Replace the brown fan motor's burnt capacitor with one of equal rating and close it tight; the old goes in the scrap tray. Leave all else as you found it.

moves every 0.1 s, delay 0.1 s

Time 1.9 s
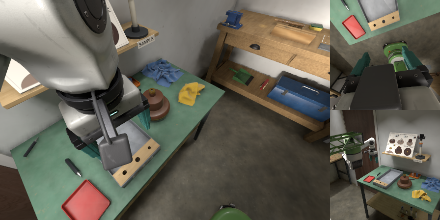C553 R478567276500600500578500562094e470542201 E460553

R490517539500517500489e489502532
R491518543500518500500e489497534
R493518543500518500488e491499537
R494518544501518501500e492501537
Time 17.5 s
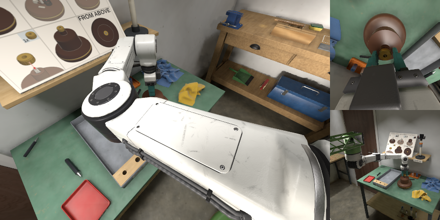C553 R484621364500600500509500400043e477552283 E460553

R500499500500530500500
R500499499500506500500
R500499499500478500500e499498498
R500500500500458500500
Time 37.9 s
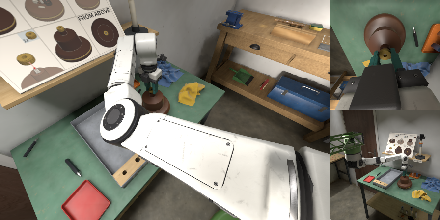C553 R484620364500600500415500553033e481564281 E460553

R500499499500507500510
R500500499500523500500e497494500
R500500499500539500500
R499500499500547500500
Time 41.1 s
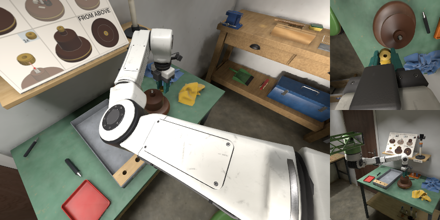C553 R500616361499600500427499568033e480564281 E460553

R548516491499519499500
R541521493499519500500
R532529495500519500500
R523537496500519500500
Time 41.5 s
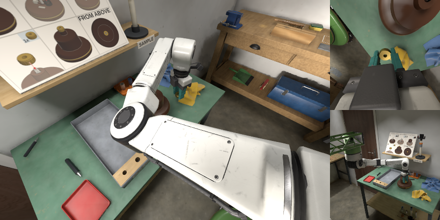C553 R519624358499600500449500586033e484569283 E460553

R513545497500519499500e509516499
R506549498500518500500e508515498
R502550499500517500500e509515498
R501546500500516500500e510515499
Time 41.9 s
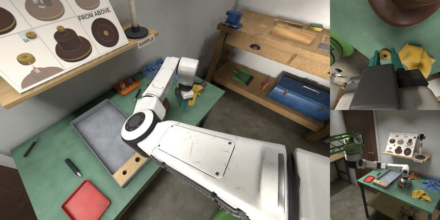C553 R524643357500600500473500596033e488575283 E460553

R500535500501512500500e508511499
R500524500501507500500
R500516500500503500500
R500512500500501500500
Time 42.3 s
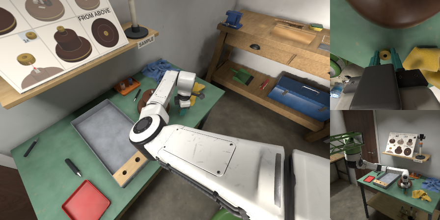C553 R524657357500600500488500599033e492580283 E460553

R500505500
hold
hold
R500501499500500500517
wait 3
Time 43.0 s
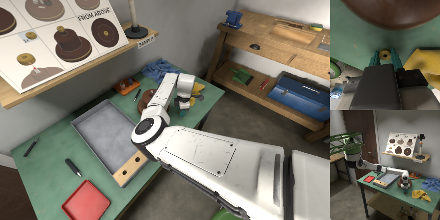C553 R524659357500600500489500599033e493582282 E460553

hold
hold
hold
hold
R500493500
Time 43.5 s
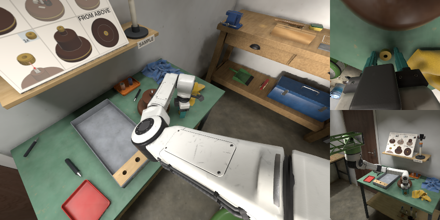C553 R524660357500600500489500599050e493582282 E460553

R500483500
R500469501
R500458500e488482502
R499450500e486477504
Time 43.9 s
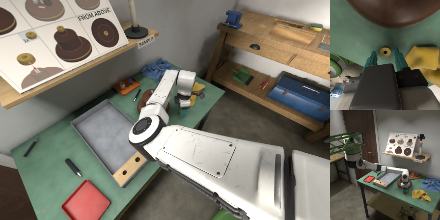C553 R524653357500600500489500599050e491580282 E460553

R498448500e487477504
R493449502e488477503
R484451503e487476501
R473458504e487476500
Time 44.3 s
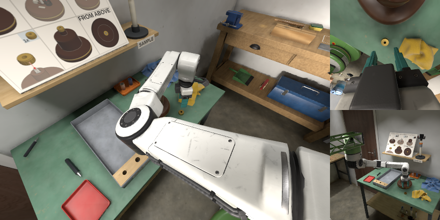C553 R523634357500600501489499599050e485570283 E460553

R463469506e488480497
R455480508e490483496
R451489509e492488495
R450495509e494490497
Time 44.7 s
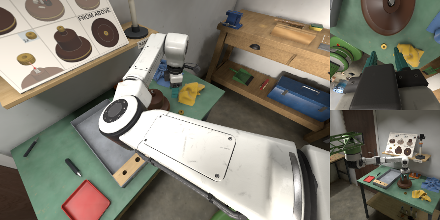C553 R508618360500600500489500599050e480561282 E460553

R451499509e496491499
R458500507e497492501
R470500505
R482499503
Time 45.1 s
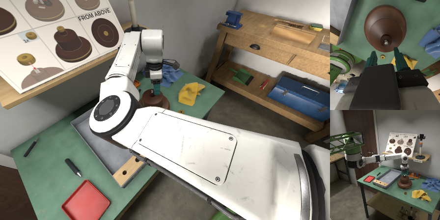C553 R488617363500600500489500599050e478558281 E460553

hold
hold
hold
R500500500
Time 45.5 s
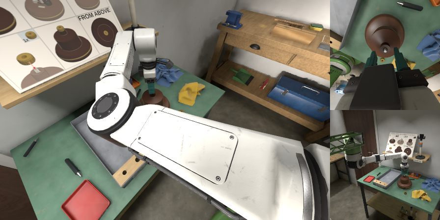C553 R483616364500600500489500599050e478557282 E460553

R500501500
R501507500
R501514500
R501518500
R500518500
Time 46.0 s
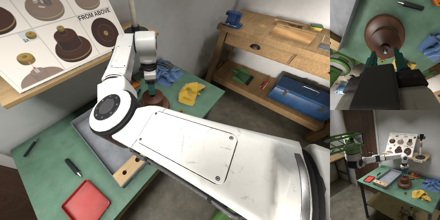C553 R484618364500600500489500599050e478558282 E460553

R500515500
R500512500
R500506500
R500502500
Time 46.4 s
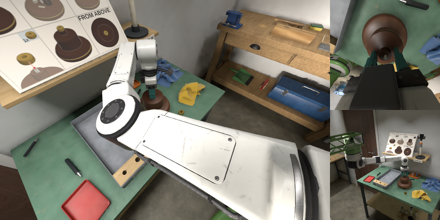C553 R484626364500600500489500599050e480562282 E460553

hold
R500500500500500500465
hold
hold
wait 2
